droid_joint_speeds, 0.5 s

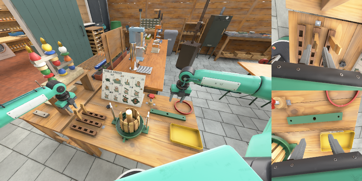R joints 101 74 -107 118 -90 83 -112, 482 -390 222, 0 0 -100, -41 -91 0, 60. L joints 73 51 -79 92 79 -88 100, 626 324 156, 0 0 -100, 86 -50 1, 30. Torso joints 678. Base. Camera 136 -20 695, 72 -17 -67, -23 -97 0

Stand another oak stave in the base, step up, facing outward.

[0.00, 0.00, 0.00, 0.00, 0.00, 0.00, 0.00, 0.45, -0.12, -0.02, -0.03, -0.03, -0.08, 0.12, 0.00, 0.73, 0.000, 0.000, 0.000, 0.000]
